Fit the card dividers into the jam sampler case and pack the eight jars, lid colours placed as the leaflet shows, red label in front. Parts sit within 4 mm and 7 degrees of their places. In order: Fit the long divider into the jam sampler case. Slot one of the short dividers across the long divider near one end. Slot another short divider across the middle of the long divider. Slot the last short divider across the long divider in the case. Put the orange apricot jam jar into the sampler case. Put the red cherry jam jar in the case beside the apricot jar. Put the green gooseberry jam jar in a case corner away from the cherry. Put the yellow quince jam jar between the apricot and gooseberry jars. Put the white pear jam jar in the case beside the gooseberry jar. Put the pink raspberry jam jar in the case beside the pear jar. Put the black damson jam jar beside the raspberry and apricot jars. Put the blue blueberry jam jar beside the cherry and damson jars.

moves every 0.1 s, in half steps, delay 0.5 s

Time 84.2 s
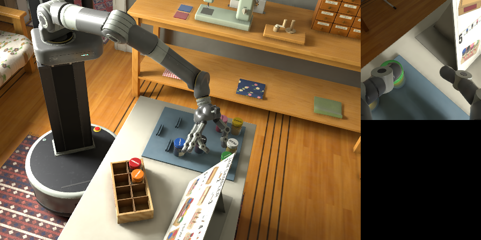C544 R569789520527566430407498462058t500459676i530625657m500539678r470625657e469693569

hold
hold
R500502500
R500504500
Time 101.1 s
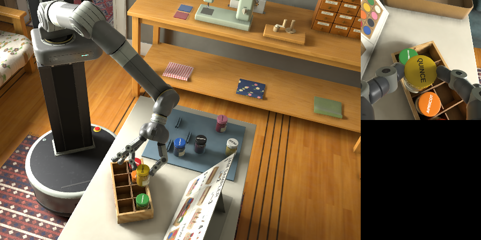C544 R492782477475565429404489524044t500465676i530608670m500532678r470595677e439673547

R498546499
R501554498
R503550499
R501554503
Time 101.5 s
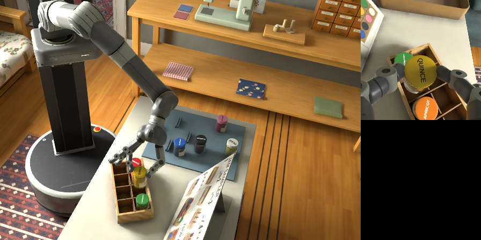C544 R492782477474565429404489525044t500465676i530608670m500532678r470595677e438673547

R499560502e505538489
R498558499e505538489
R498546499
R499526502
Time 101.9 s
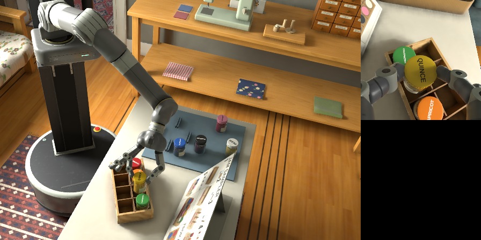C544 R492793476474565429404489526044t500465676i530608670m500532678r470595677e442680545

R501508503
hold
hold
R500504500t500512497m500483495
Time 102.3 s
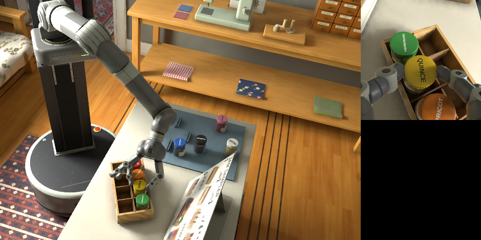C544 R491805476474565429404489526044t500465676i530608670m500532678r470595677e444689544

Rt500504499m500494499
Rt500499500m500501500
Rt500498500m500502500
Rt500496500m500503500
Rt500495500m500503500
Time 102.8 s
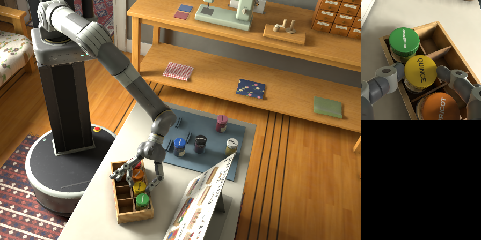C544 R492806476474565429404489525044t500465676i530608670m500532678r470595677e444690544

Rt500494500i500508494m500505500r500515492
R500500500t500497500m500504500r500522487
Ri500509493m500502500r500522486
Ri500509492r500515489
R500498500i500508493r500510492
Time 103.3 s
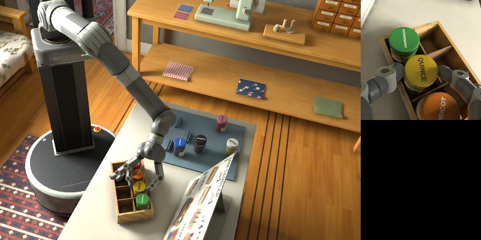C544 R492806476474565429404489525050t500462676i530608670m500535678r470595677e444690544

R500478500i500506495
R505456503500498500500i500504497r500504497
R527452521501490498500r500502498
R554460538501480498500
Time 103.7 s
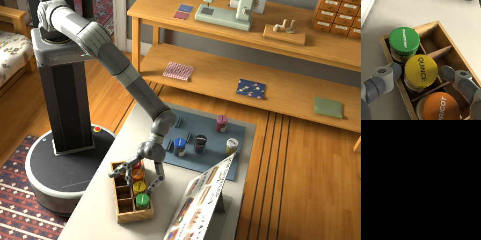C544 R492806476474565429404489525057t500459676i530617664m500539678r470616664e444690544

R573476549501474498500e508474517
R582490554501472498500e511486516
R582496554499470497500r500503497e516490517
R582496557500470496500r500503497e516490517
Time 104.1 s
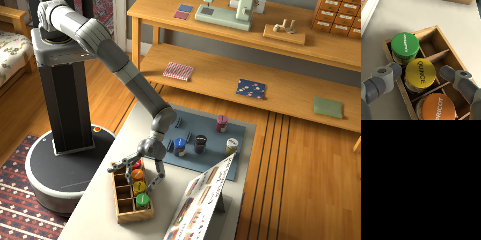C544 R493799477476565428403490524057t500459676i530625657m500539678r470624657e443683545

R582496557502470497500r500503497e514492516
R582498554502470497500r500503497e515496514
R582496554500470496500r500503497e513498513
R582496554500470496500r500503497
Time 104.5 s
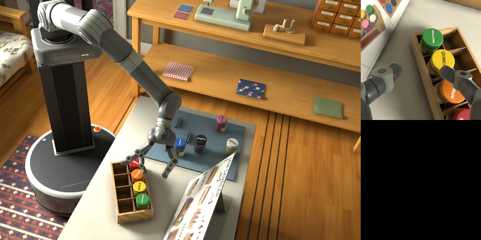C544 R509794489491566425400491503057t500459676i530625657m500539678r470620661e446680549

R583498556502468497500
R582496554502468497500r500505496
R582496554500470496500e512506507
R582496554500470496500
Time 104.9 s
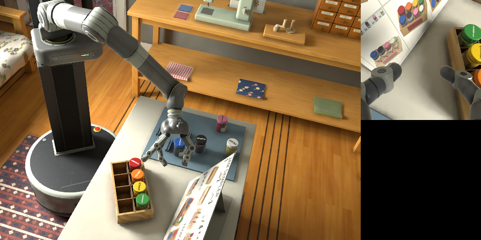C544 R528793501510567426402493481057t500459676i530625657m500539678r470617663e450680552

R581496552502470497500r500505496
R583496553502468497500r500504496
R583494553500468496500
R583496553500470496500r500504496e514518508
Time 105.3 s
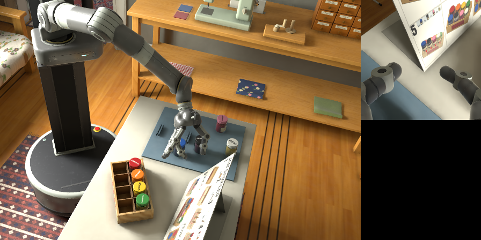C544 R547792514528567431409495458057t500459676i530625657m500539678r470617664e454681555

R583496553502470497500e513524506
R576498549502470497500e515520509
R559508538500476496500
R538518523500486496500
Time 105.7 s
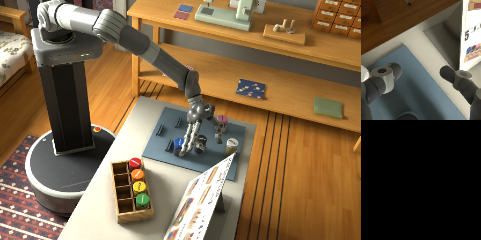C544 R566790527544567440421497438057t500459676i530625657m500539678r470621660e459684559

R516516508501494498500
hold
R498502499501498498500
hold
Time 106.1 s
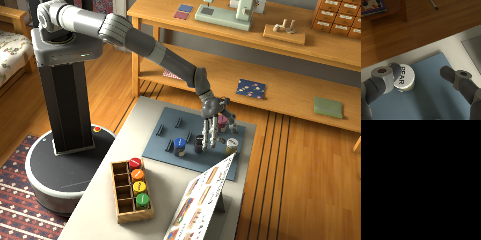C544 R583790539557566452436499423057t500459676i530625657m500539678r470621660e463690561

R500502500
R500504500
R500518500
R500534500
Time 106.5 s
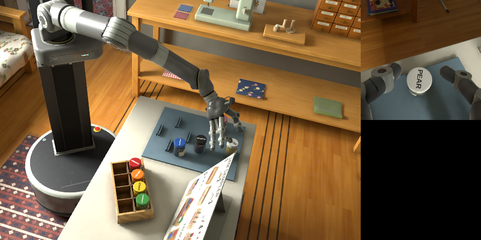C544 R587792541560566454440499420057t500459676i530625657m500539678r470621660e464692562

R500546500r500505496
R499548502
R498542499r500503497
R498534499
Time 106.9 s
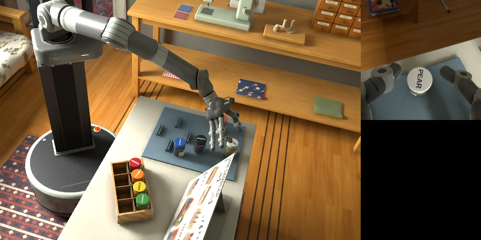C544 R587792541561566455440500420057t500459676i530625657m500539678r470621660e464693562

R500520500
R499508502
hold
hold
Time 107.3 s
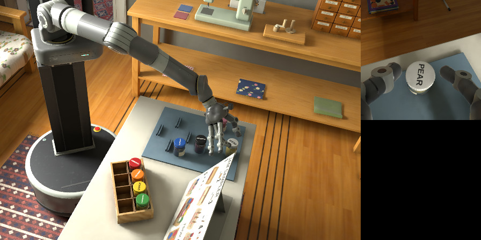C544 R587802541560566455440500420057t500459676i530625657m500539678r470625657e466700562

Rt500504500m500496500
Rm500495500
R500500500t500505500m500495500
Rt500504500m500495500
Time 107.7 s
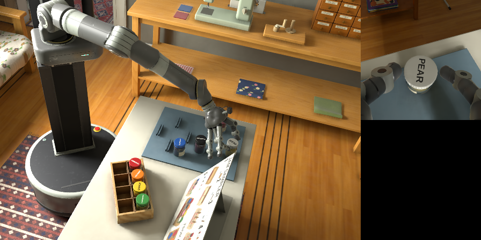C544 R587805541560566455440500420057t500459676i530625657m500539678r470625657e466702562

Rt500504500m500495500
Rt500504500m500499500
Rt500504499i500499501m500492498r500498502
Rt500509498i500495504m500484496r500493506
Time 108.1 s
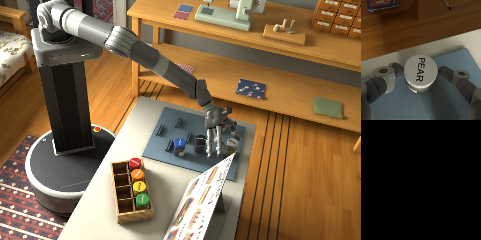C544 R587805541560566455440500420050t500462676i530625657m500535678r470625657e466702562

R500498500t500514496i500491507m500477493
R500480500i500492507r500492506
R500458500t500516496i500492506m500478493r500492506e490468494
R498430499i500492506r500492506e484448492
R495412497i500492505r500492505e480432495
R482406484t500515496i500492505r500492505e470424488
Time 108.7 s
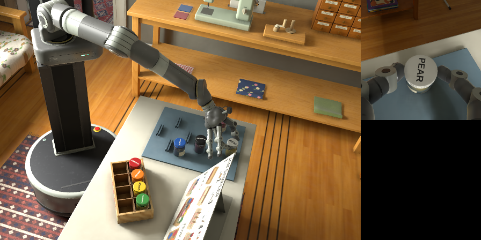C544 R587805541560566455440500420044t500465676i530621660m500532678r470621660e466702562

R461422472i500492505r500492505
R439452454i500492505r500492505
R424482444500498500500r500492505
R418500438e432468454
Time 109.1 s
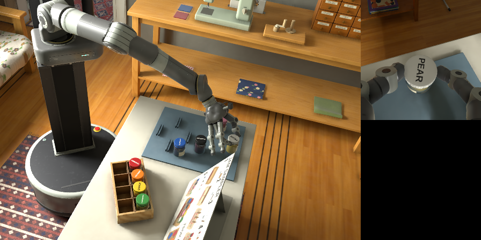C544 R587794541561566455440500420043t500465676i530611668m500532678r470612667e463691561

R418504436500498500500e429476455
R416504437e429476459
R416504437500498500500e427478462
R416504437502496501500e426482464
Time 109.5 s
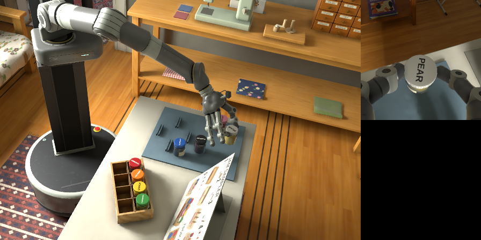C544 R577780534561565455441500420043t500465676i530602673m500532678r470602673e452678554

R416504437
R418504438500498500500
R417504440
R416504437500498500500
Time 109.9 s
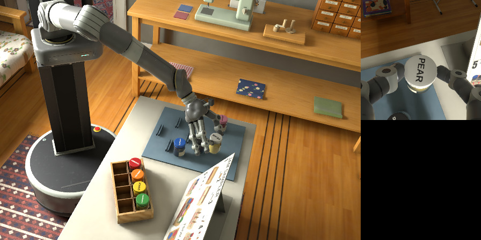C544 R558780520562565456442500419043t500465676i530600675m500531678r470598675e436674544

R416504437
R416504437500498500500
R418504438500496500500
R417504440
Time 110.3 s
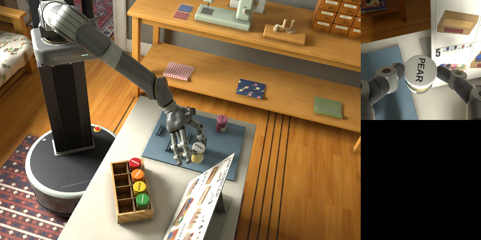C544 R540781505562566457444500417043t500465676i530600675m500531678r470598676e420672537

R417504440500498500500
R418504438500498500500
R418504438
R416504437501498498500
